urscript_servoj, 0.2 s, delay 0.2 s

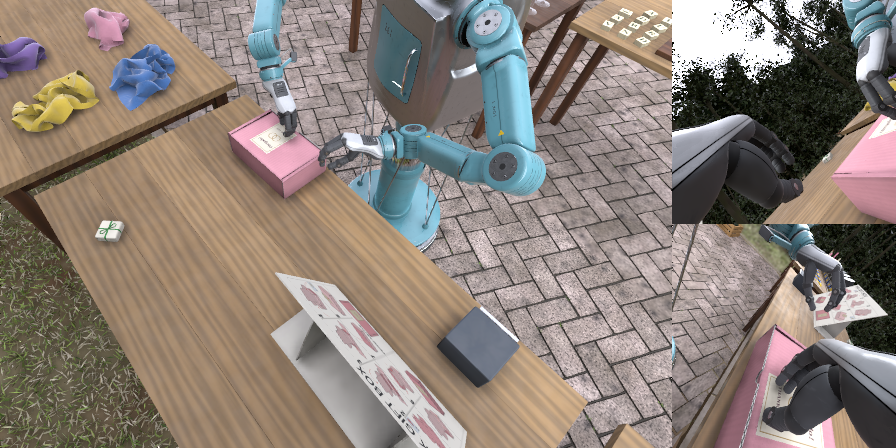R joints 75 30 -87 94 87 -50 -35, 456 -29 873, 6 -1 -100, -2 100 -1, 31, tips 15 24 125, 21 70 125, 4 70 125. L joints 53 65 -104 134 -58 -70 111, 426 194 930, 74 -16 -66, -64 14 -75, 21, tips 15 -29 124, 21 -65 126, 4 -65 125. Torso joints 315. Base. Camera 729 799 1669, -27 -48 -83, -90 43 4
servoj([1.3023, 0.5310, -1.5157, 1.6429, 1.5246, -0.8712, -0.6176]) # right
rq_move(172) # right
set_thumb([0.015, 0.024, 0.125]) # right
set_index([0.021, 0.070, 0.125]) # right
set_middle([0.004, 0.070, 0.125]) # right
servoj([0.9220, 1.1310, -1.8129, 2.3310, -1.0068, -1.2178, 1.9457]) # left
rq_move(200) # left
set_thumb([0.015, -0.029, 0.124]) # left
set_index([0.021, -0.065, 0.126]) # left
set_middle([0.004, -0.065, 0.125]) # left
set_torso([0.315])
set_base([0.000, 0.000, 0.0000])

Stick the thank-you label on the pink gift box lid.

servoj([1.2961, 0.5300, -1.5154, 1.6380, 1.5239, -0.8698, -0.6244]) # right
set_middle([0.004, 0.070, 0.126]) # right
set_index([0.022, -0.065, 0.126]) # left
set_base([0.000, 0.000, -0.0003])
